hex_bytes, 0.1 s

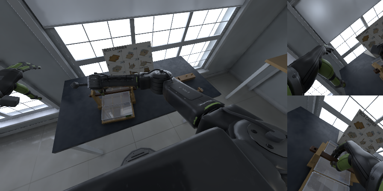R -272 512 403, -9 100 -3, -21 1 98, 12, tips 15 31 124, 24 58 125, 6 58 125, -10 43 56, -22 41 51. L -457 303 292, -7 82 57, 11 57 -81, 96, tips 15 20 118, 21 -114 120, 4 -114 121, -13 -115 117, -28 -112 97. Base. Camera 660, 0 80 59, 100 0 0

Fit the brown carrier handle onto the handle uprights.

800800800800800800CF38037DB8027FC81D80080581D801800800800800800800800800800800800800000800800800800800800800800800800800800800800800800800800
